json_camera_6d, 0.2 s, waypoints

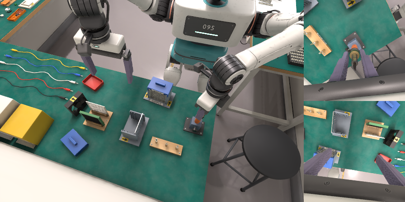R -142 -91 583, 0 50 87, -96 -23 13, 128. L 197 48 648, 0 49 87, 68 -63 36, 33. Base. Camera 735, 0 -50 -87
{"right": {"position": [-0.142, -0.091, 0.583], "rotation": [-0.265, 0.838, -0.477, -0.964, -0.230, 0.133], "gripper": 0.128}, "left": {"position": [0.197, 0.048, 0.648], "rotation": [-0.729, -0.595, 0.339, 0.685, -0.634, 0.359], "gripper": 0.033}, "base": [0.000, 0.000, 0.000]}

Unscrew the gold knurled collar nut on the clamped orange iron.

{"right": {"position": [-0.142, -0.091, 0.583], "rotation": [-0.265, 0.838, -0.477, -0.964, -0.230, 0.133], "gripper": 0.128}, "left": {"position": [0.197, 0.048, 0.648], "rotation": [-0.338, -0.818, 0.466, 0.941, -0.294, 0.165], "gripper": 0.033}, "base": [0.000, 0.000, 0.000]}
